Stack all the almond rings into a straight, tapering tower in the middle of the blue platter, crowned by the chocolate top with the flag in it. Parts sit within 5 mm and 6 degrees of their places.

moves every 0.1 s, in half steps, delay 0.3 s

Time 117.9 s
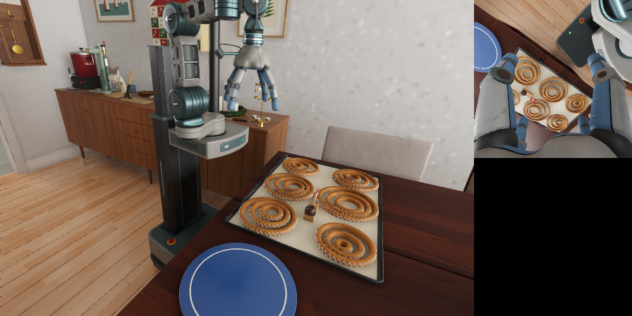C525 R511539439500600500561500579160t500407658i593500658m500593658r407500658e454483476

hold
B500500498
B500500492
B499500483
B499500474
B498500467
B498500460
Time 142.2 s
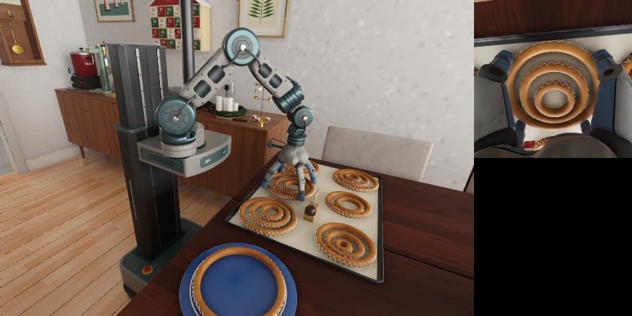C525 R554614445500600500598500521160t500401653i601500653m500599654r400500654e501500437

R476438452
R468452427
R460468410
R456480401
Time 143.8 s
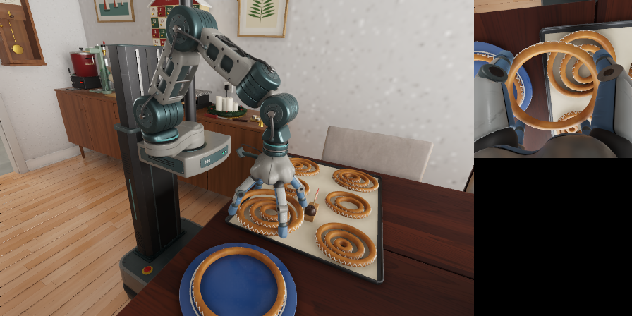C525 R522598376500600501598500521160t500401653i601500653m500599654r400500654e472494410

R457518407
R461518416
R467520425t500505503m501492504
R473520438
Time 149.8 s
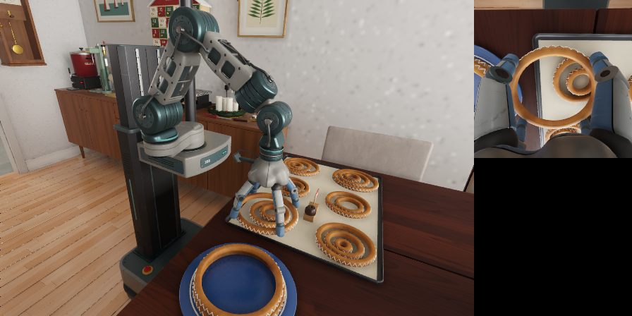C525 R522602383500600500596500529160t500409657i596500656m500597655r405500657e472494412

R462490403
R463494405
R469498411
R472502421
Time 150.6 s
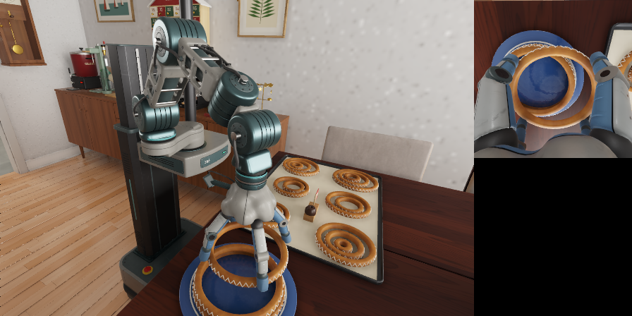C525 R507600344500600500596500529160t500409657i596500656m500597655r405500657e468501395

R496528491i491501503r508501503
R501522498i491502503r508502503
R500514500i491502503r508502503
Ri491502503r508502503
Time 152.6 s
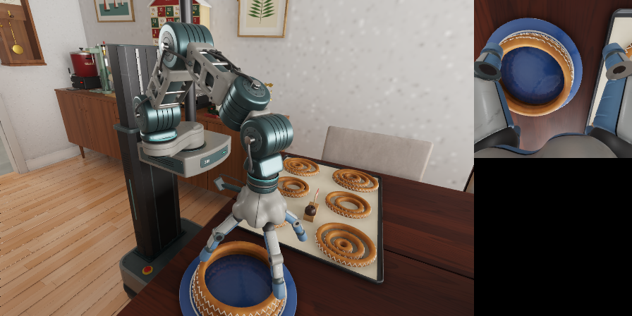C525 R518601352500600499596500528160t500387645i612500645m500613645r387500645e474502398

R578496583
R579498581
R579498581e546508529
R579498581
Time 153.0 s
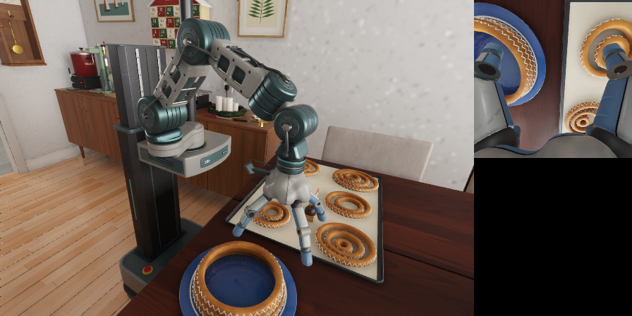C525 R535600370500600499596500528160t500387645i612500645m500613645r387500645e483499405

R577500580
R579502581
R579500581
R576500582
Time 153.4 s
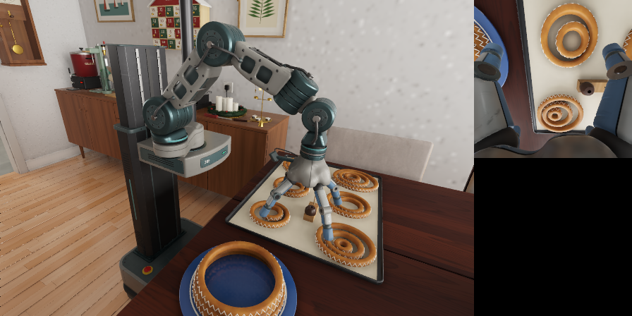C525 R552600387500600500596500528160t500387645i612500645m500613645r387500645e493501412

R579502581
R579502581
R577504580e558526535
R577504580e557530536
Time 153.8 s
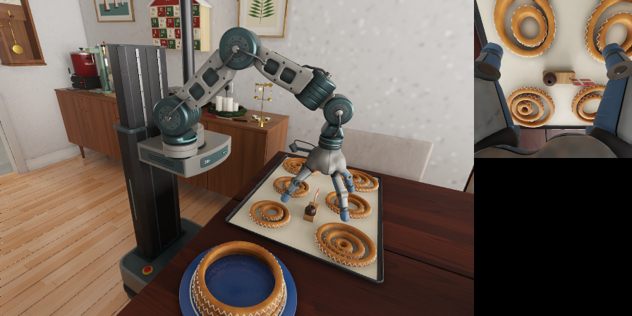C525 R569600404500600500596500528160t500387645i612500645m500613645r387500645e506503419

R576504582
R579506581
R579506581
R577508580
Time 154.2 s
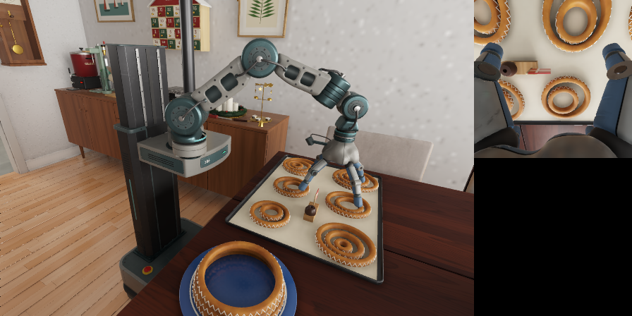C525 R586601422500600500596501528160t500387645i612500645m500613645r387500645e519509427

R577510580501500498500
R577512580
R577514580
R574516578e563554557
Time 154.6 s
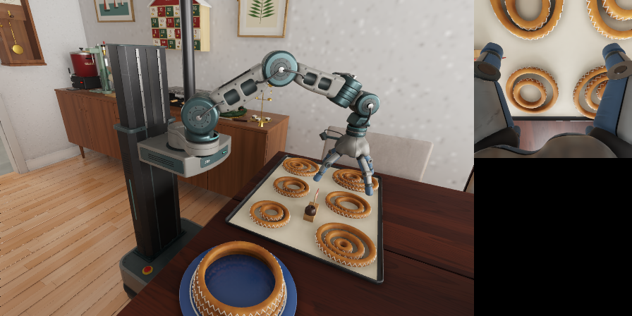C525 R603602439499600500596501528160t500387645i612500645m500613645r387500645e534516438

R566522568e557558553
R555528556
R537534538
R523536524
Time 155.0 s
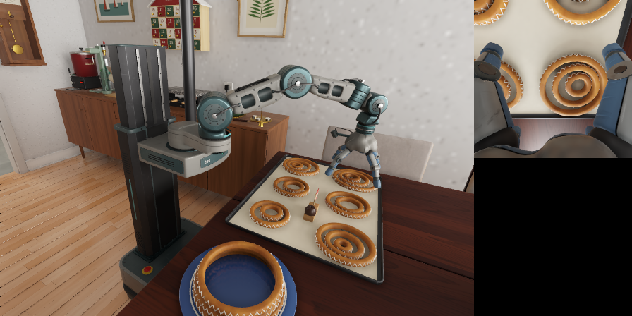C525 R618606456499600500596501528160t500387645i612500645m500613645r387500645e548527450

R509530508
R503520502
hold
hold
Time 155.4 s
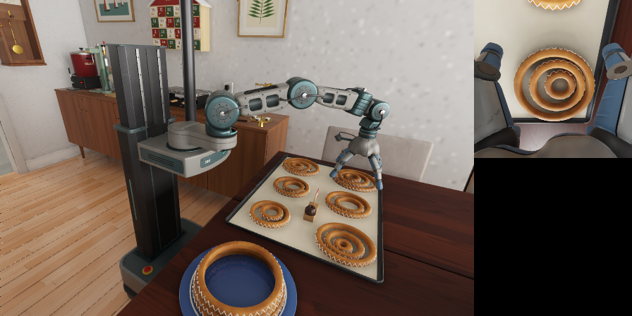C525 R624613461500600500596500528160t500387645i612500645m500613645r387500645e553534455

hold
R503504499t500511507i487500509m500488508r510500506
R504508500t500511508r510500507
R503508499t500513509i489500508m500487509r512500508
R500506500t500512507i490500507m500489507r512500508
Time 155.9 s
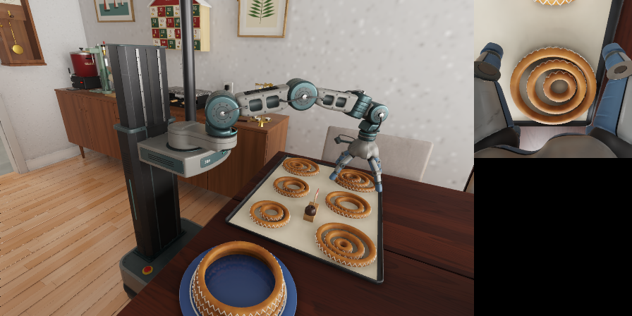C525 R624614461500600500596500528160t500387645i612500645m500612645r387500645e554535455

Rt500513505i490500505m500490505r512500506
Rt500513502i487500503m500488503r513500504
Rt500502500i487500501m500489501r512500502
Ri498500501m500497502r502500501
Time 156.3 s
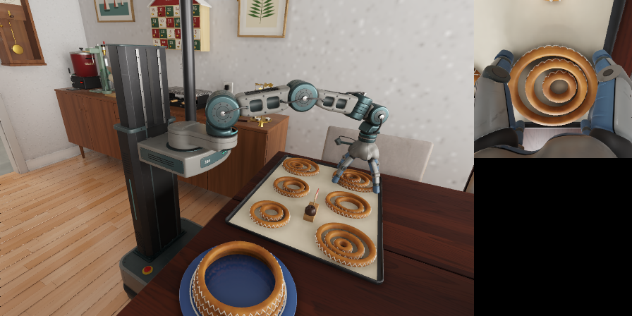C525 R625616461500600500596500528160t500404656i597500656m500597656r402500655e554536455

Rt500506503i493500504m500492504r506500503
Rt500510503i489500505m500488505r510500504
R500496500
R500488500
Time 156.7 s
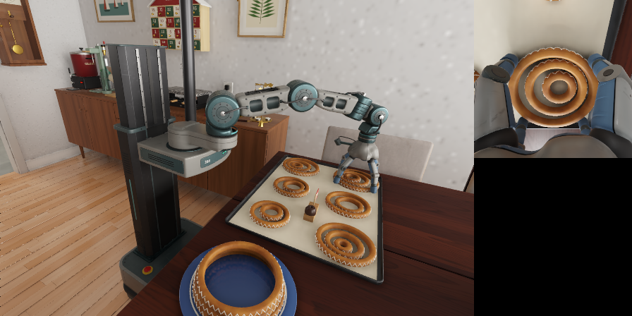C525 R625616461500600500596500528160t500408657i593500656m500593656r408500657e554536455

R498474499
R494456494
R486444484
R468444465
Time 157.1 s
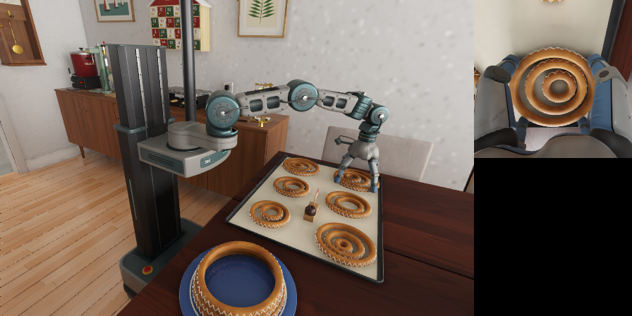C525 R625614461500600500596500528160t500410657i592500657m500592657r409500657e554534455

R448450448e452446453
R432460431e440448441
R425470424
R423478420
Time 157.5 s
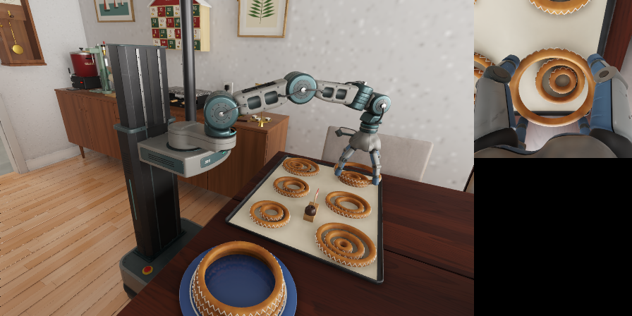C525 R620603456500600500596500528160t500410657i592500657m500592657r409500657e547525449

R423482420
R423486420
R423488420
R421490419
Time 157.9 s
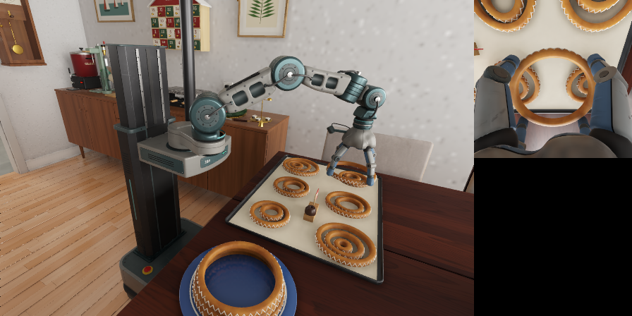C525 R604597440501600500596499529160t500411657i592500657m500592657r409500657e531513437

R421490419e434476455
R423492420i489499504m501490503r510499503
R423492420
R423494420
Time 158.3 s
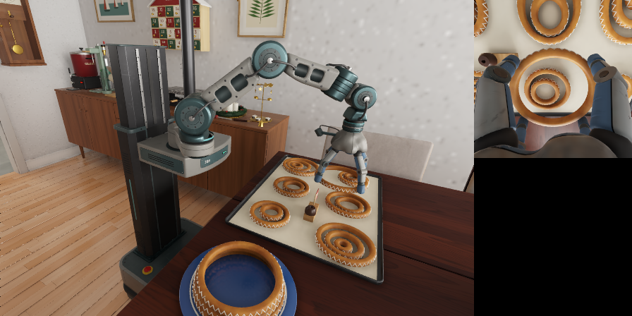C525 R585595421501600500596499529160t500411657i592500657m500592657r409500657e517506427

R421496419
R421496419
R423496420
R423498420
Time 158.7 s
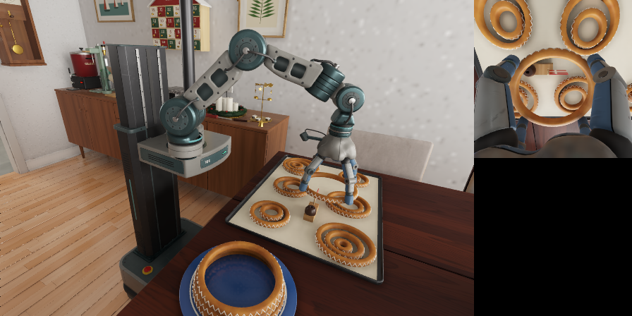C525 R570594406501600500596499529160t500411657i592500658m500591657r409500657e503501419

R421498419e444496469
R421498419
R421500419i489499503m501491503r510499503
R423502420
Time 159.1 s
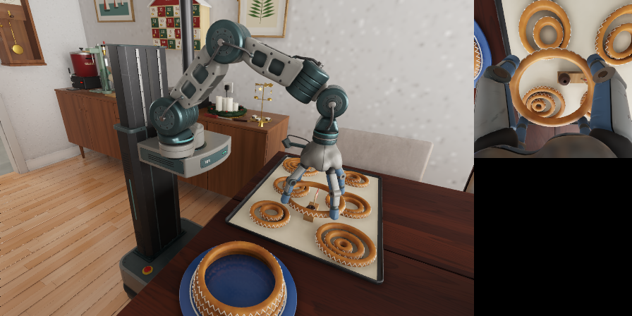C525 R554593388501600500596499529160t500411657i591500658m500591657r409500657e491499412

R423502420i490499503m501491503r510499503
R423502420i490499503m501491503r509499503
R423504420i490499503m501491503r509499503
R424506421i490499504m501491503r509499504
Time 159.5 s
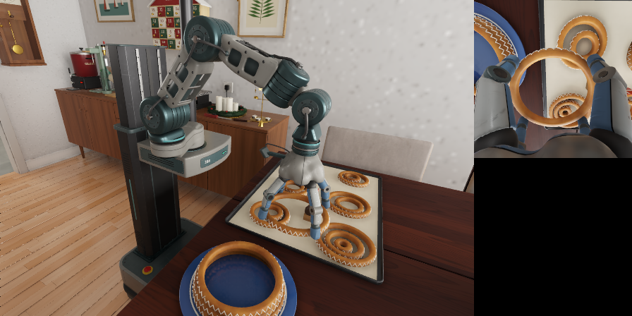C525 R537594371500600501596499529160t500411657i591500658m500592657r409500657e480498406

R425508424i490499504m501491503r510499504e464516468
R432510431i489499503m501491503r510499503
R440512438i490499503m501492503r510499503
R452514448t500508503i490499503m501492503r509499503
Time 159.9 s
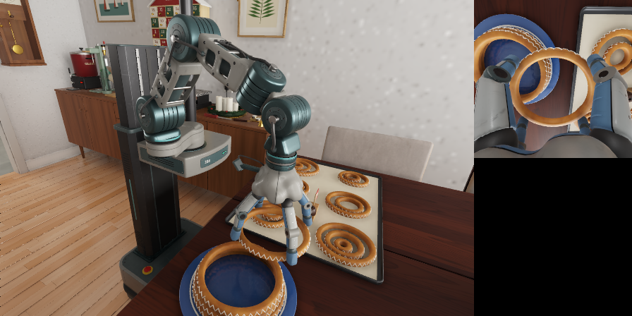C525 R520595354500600501596499529160t500411657i591500658m500591657r409500658e472500399

R460518458i490499503m501491503r509499503
R474524474i490499503m501491503r509499503
R487528487t500507502i490499503m501491503r509499503
R496524495i490499503m501492503r509499503
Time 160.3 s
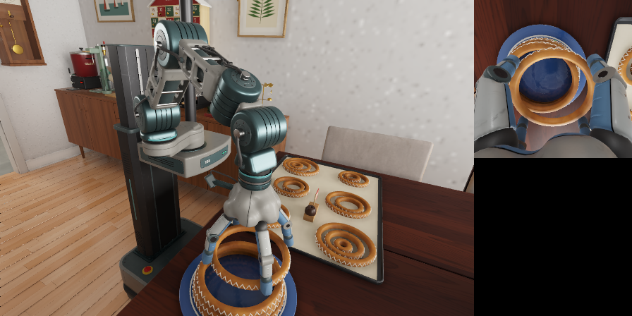C525 R508598341500600501596500529160t500411658i591500658m500592658r409500658e468503393

R498516499i490499503m501492503r509499503
Ri489499503m501492502r510499503
R501504503i489499504m501491503r510499503
Ri490499504m501491503r509499503
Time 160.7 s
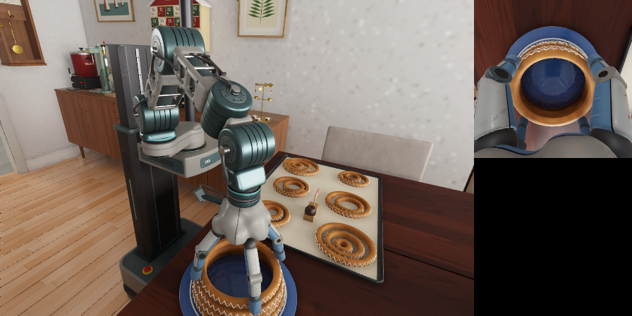C525 R505603338500600500596500529160t500411658i591500658m500592658r409500658e468505391

Ri490499503m501491503r509499503
Rt500506502i492499502m501494502r507499502
R502502501t500502501i497500501m500498501r502500501
R502500501t500499500i501500500m500501500r499500500
R502492501t500497500i503500499m500503499r497500499
R502482504t500495499i505500498m500505498r495500498
R506478516t500483491i516500491m500515491r484500491
R515480533i514500491r486500491
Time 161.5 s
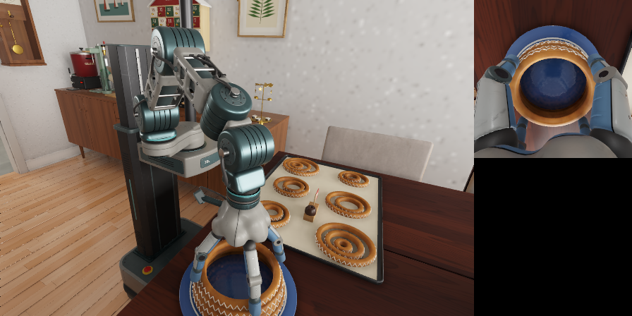C525 R505603339500600500596500528160t500409657i593500657m500593657r407500657e468505391

R527484555
R537490576
R542494591t500499499r499500499
R545498597e509480546
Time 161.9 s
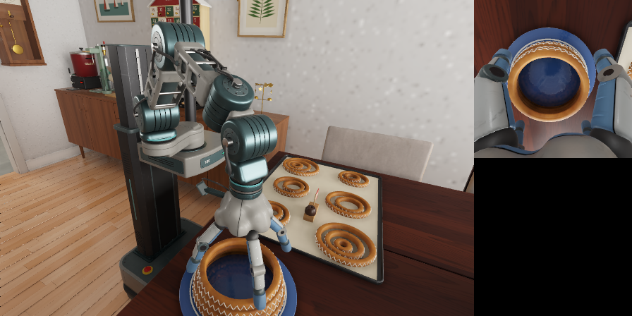C525 R507599343500600500596500528160t500393650i606500650m500606650r394500650e468501396

R547500598e510486544
R545500597e512488541
R547500598
R546502600
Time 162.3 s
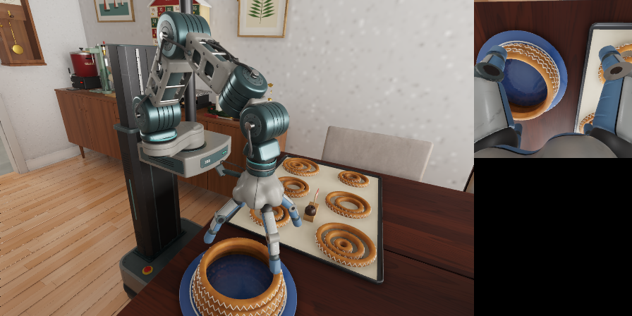C525 R517598363500600500596500528160t500392648i608500648m500608648r392500648e470496406

R547504598
R547504598
R547504598
R547504598
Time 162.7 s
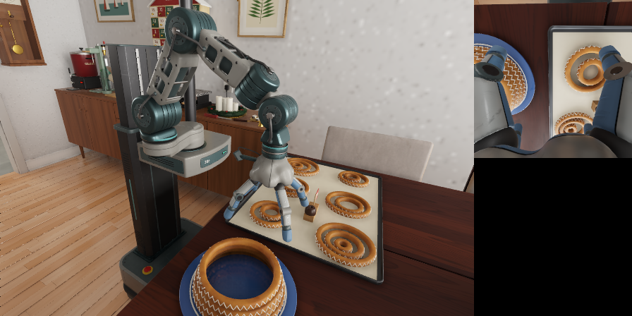C525 R526598384500600500596500528160t500392648i608500648m500608648r392500648e474493414

R545504597
R545506597
R547506598
R547506598
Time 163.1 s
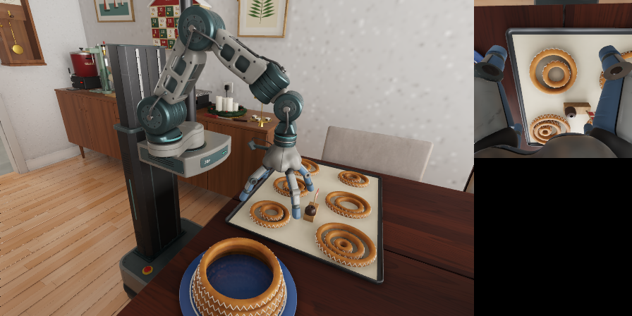C525 R538599408500600500596500528160t500392648i608500648m500608648r392500648e481492422

R547506598
R547508598e539520539
R547508598
R545508597
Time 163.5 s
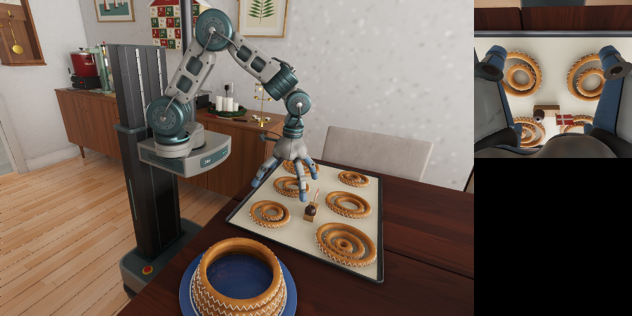C525 R546600426500600500596500528160t500392648i608500648m500608648r392500648e489493429

R547510598
R547510598
R545510597
R546512596
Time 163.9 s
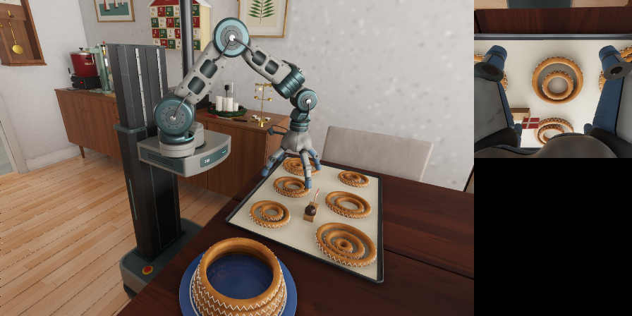C525 R556602447500600500596500528160t500392648i608500648m500608648r392500648e499497438

R544516594
R542516591
R538518581e539534546
R533520568
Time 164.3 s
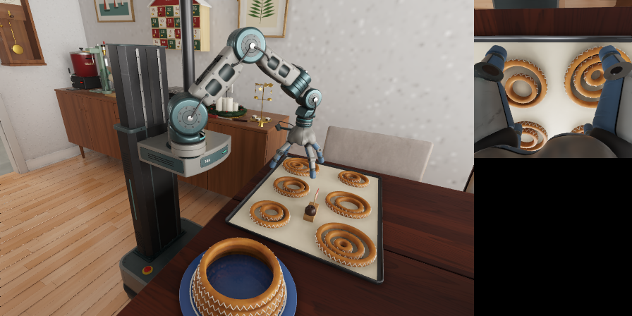C525 R566605468500600500596500528160t500392648i608500648m500608648r392500648e511502449

R523524550
R515526533
R508524514
R502518504
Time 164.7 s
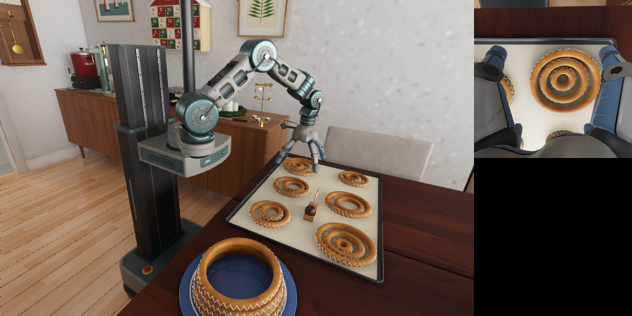C525 R574609485500600500596500528160t500392648i608500648m500608648r392500648e519508458

hold
hold
R500500500
hold
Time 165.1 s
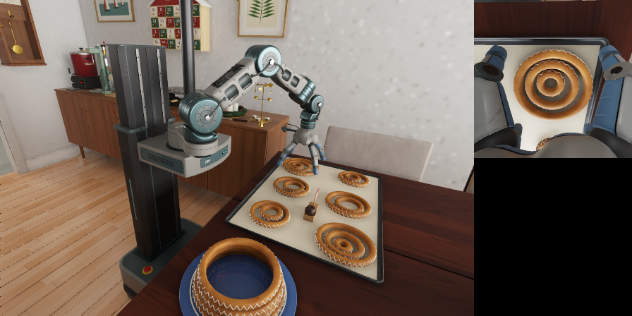C525 R575614488500600500596500528160t500392648i608500648m500608648r392500648e521511459

R500502500t500507505i495500504m500494505r505500504
R501506498t500513508i489500507m500488508r511500507
R503510499t500513508i489500507m500487508r512500507
R502510501t500512504i489500506m500485505r512500506
R500508500t500511502i490500504m500486503r510500504
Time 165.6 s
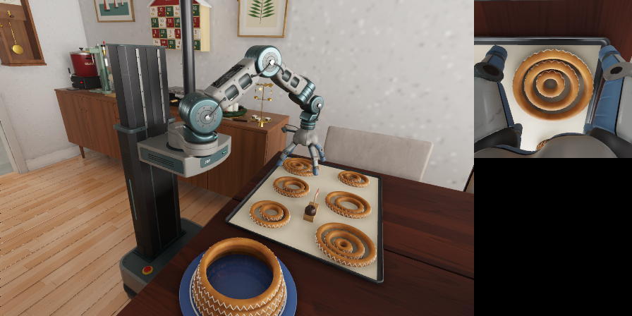C525 R575614488500600500596500528160t500395651i606500650m500606650r394500650e521511459

Rt500513500i491500502m500489501r508500502
Rt500509500i486500501m500489500r514500501
Rt500500501i490500501m500498501r510500501
Rt500503502i496500502m500491503r503500502
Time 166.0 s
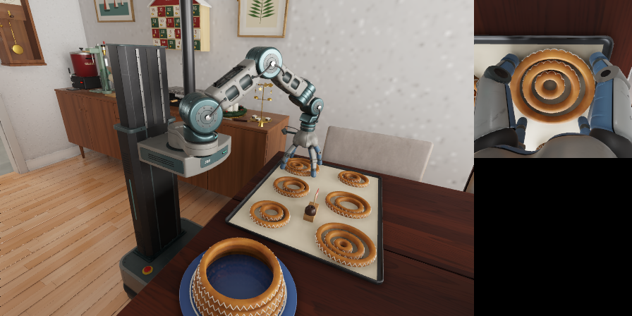C525 R576616488500600500596500529157t500412657i592500657m500588657r408500657e522512460

Rt500508503i493500504m500487505r506500504
R500498500t500508502m500487504r506500503
R500496500m500488503
R500488500
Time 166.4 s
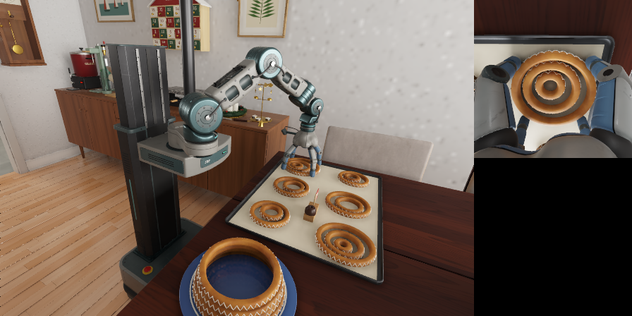C525 R576616488500600500596500528154t500414657i588500657m500587657r413500658e522512460

R499478497
R496470491i492500502
R490464479
R478464456
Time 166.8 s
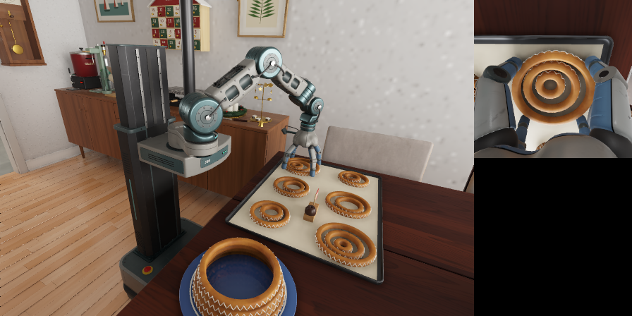C525 R576614488500600500596500529152t500415658i587500658m500586658r414500659e521510459

R466470431
R460476413
R456480406
R454482404
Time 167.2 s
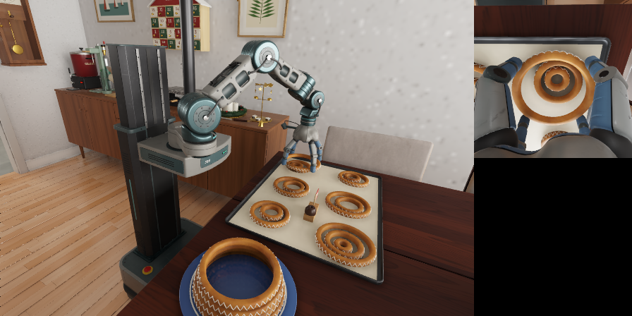C525 R572607481500600500596499529151t500415658i587500658m500586658r414500659e514504453

R453484402e447478450
R453486402e447482452
R453488402e448484455
R455488403e449484458
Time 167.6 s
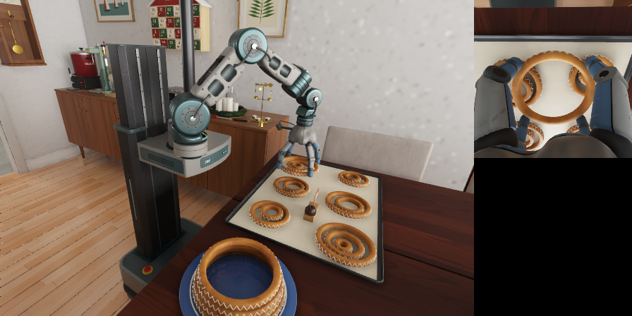C525 R563603461501600501596499529151t500415658i587500658m500586658r414500659e503498441

R453488402
R453488402i493501502r506501501
R453490402i493501502r506501501
R455490403i493501502r506501502
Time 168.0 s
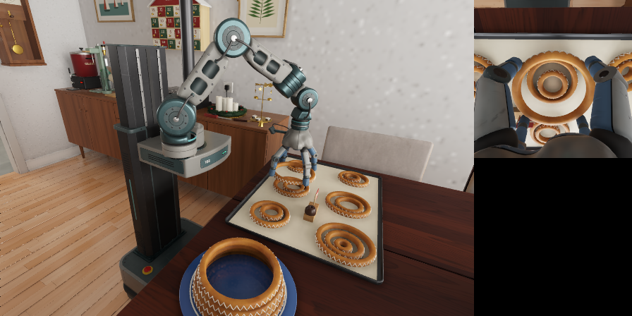C525 R553600440501600501596499529151t500415658i587500658m500586658r414500659e491495432

R455490403i493501502r506501502
R453492402i493501502r506501502
R453492402i493501502r506501502
R453492402i493501502r506501502
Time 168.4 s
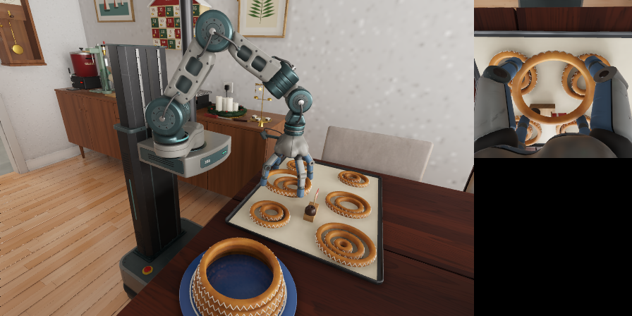C525 R543598418501600501596499529151t500415658i587500658m500586658r414500658e482492424

R453492402i493501502r506501502
R455494403i493501502r506501502e474510467
R455494403i493502502r506501501
R453494402i493502502r506502501
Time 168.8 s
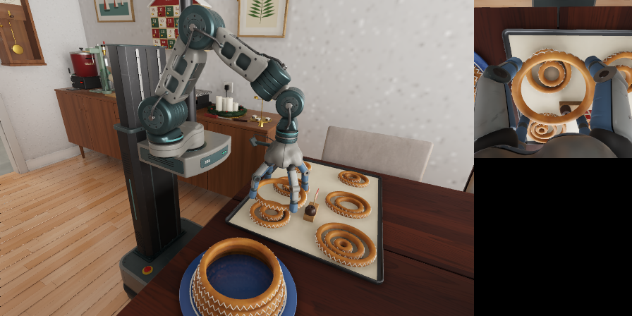C525 R533597397500600501596499529151t500415658i587500658m500586658r414500659e476492417

R453494402i493502502r506502501
R453496402i493502502m501489503r506502502
R453496402i493502502m501489503r506502502
R456498408i493502502m501488503r506502502
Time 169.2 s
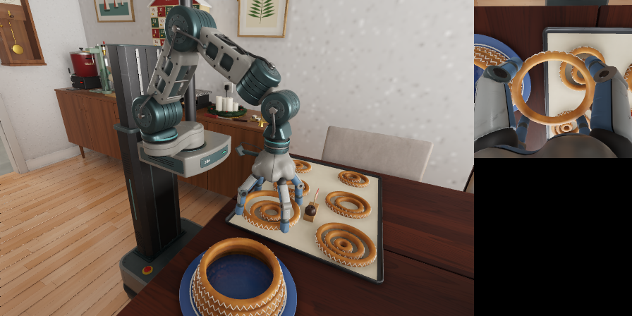C525 R523595376500600501596500529151t500416658i587500658m500586658r414500658e471494409

R460498413i493502502m501488503r506502502
R464500423i493502502m501488503r506502502
R468504430i493502502m501488502r506502501e490524467
R473506442i493502502m501489502r506502501
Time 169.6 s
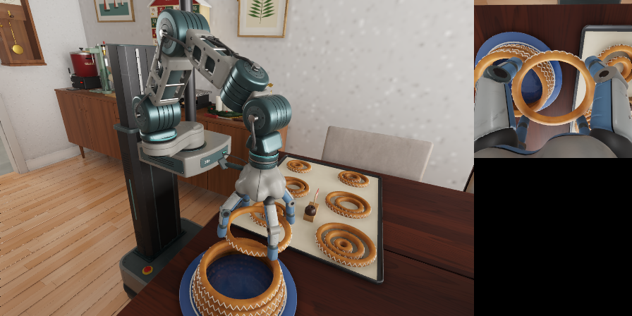C525 R513595356500600501596500529151t500416658i587500658m500586658r414500658e468497400

R477508454i493502502m501489502r506502501
R488514471i493502502m501489503r506502502
R495520485t500505501i493502502m501488503r506502502
R497518493i493502502m501488503r506502502
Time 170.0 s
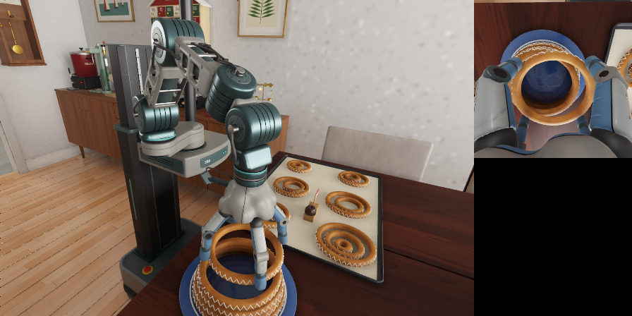C525 R506596342500600501596500529151t500416658i587500658m500586658r414500658e467502394

R498512499i493502502m501488503r506502502
R500506500i493502502m501488503r506502502
Ri493502502m501488503r506502502
Ri493502502m501488503r506502502
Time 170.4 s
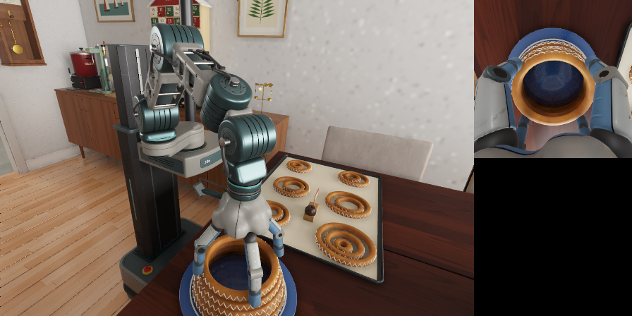C525 R505599338500600501596500529151t500415658i587500658m500586658r414500658e467504392

Ri493502502m501489502r506502501
Rt500504501i495502501m501491502r504502501
Rt500501501i498501501m500497501r501500501
R500498500t500499500i501500500m500501500r499500500
R502488501t500497500i503500500m500503500r497500500
R503478502t500495500i505500499m500505500r495500499
R516474508t500483494i516500492m500516494r483500492
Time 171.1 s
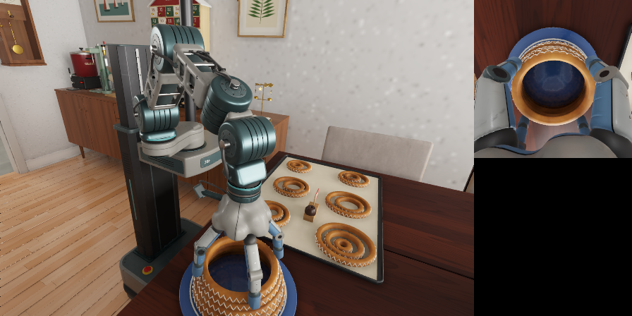C525 R505600338500600500596500528154t500414658i588500658m500587658r412500658e468504392

R534476517i513500494r487500494
R560480529i509500495
R581484540500502500500r496500498
R594490546t500499499
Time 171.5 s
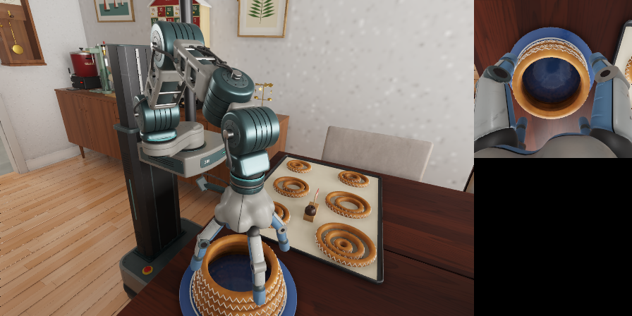C525 R509595340500600500596500528160t500400653i600500653m500600654r400500653e469502394

R600496547500502500500
R600500547500502500500e558516513
R600502547500502500500
R599506549500502500500
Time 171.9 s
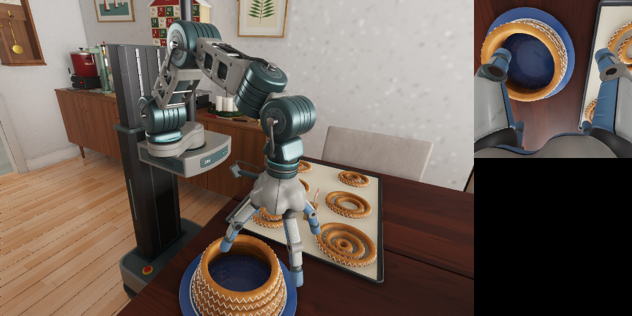C525 R528592349500600500596500527160t500397651i603500651m500603652r396500652e480502397

R602510548500502500500
R599514549500502500500
R598518548
R596526547499502497500
